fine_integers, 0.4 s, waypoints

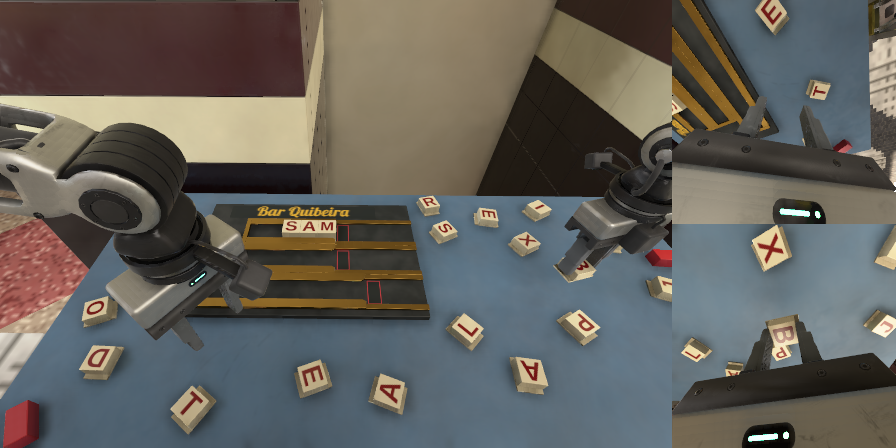R 418 -381 73, 0 0 -100, 26 -97 0, 33. L 298 144 122, 0 0 -100, -80 60 0, 48. Base. Head 0 46. Camera 121 0 467, 70 0 -72, 0 -100 0
41832,-38110,7334,-31145,-4046,18,3279,29775,14448,12179,14077,-28084,-5,4779,0,0,0,-3,8006

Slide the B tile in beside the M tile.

45793,-26088,7403,-29522,-10788,42,2179,29779,14456,12179,14074,-28082,2,4779,-6,4,1,-11,8004
